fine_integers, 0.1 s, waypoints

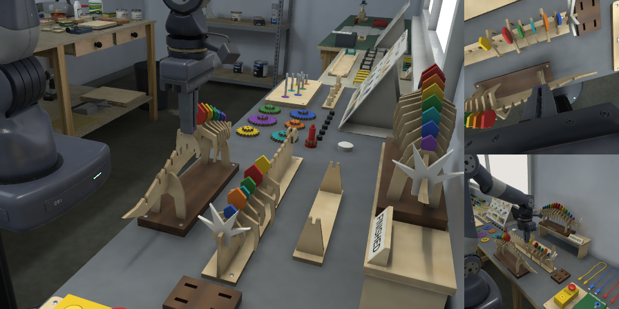R 408 52 216, 0 0 -100, 0 -100 0, 5. Base. Camera 721 -600 491, -30 86 -42, 94 35 4
40794,5212,21568,-31405,-70,-27,473,0,0,0

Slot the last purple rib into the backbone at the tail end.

36313,2167,19483,-31441,-52,62,0,-5,5,4
